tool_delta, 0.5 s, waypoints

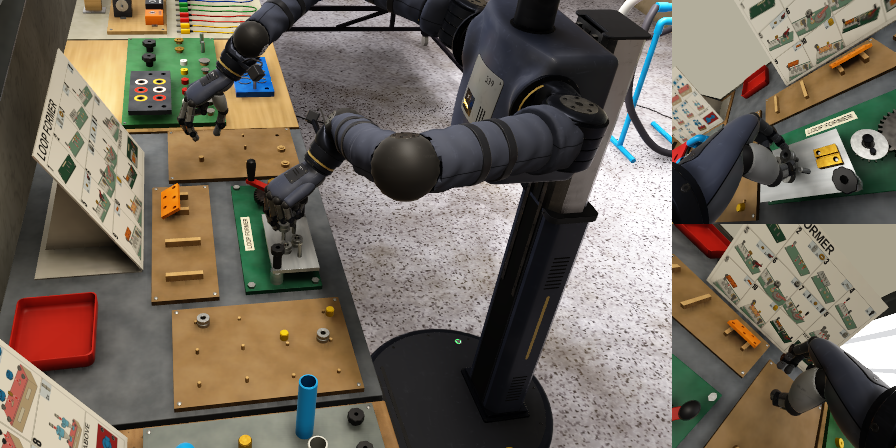R -221 778 1329, 0 100 0, -93 0 -37, 32, tips 15 24 124, 24 70 125, 7 71 125, -10 40 66, -21 39 60. L -36 814 1071, 0 100 0, 90 0 43, 8, tips 15 -31 124, 15 -63 125, 7 -45 63, -10 -42 56, -22 -42 51. Base. Camera 890, 5 60 80, 100 -8 0

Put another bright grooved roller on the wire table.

R500500500500500500501t500500500i501501500m500501501r500500500l501500499 L500500511500500500492t501491498i501509497m500500500r500500500l501501500 B500500500
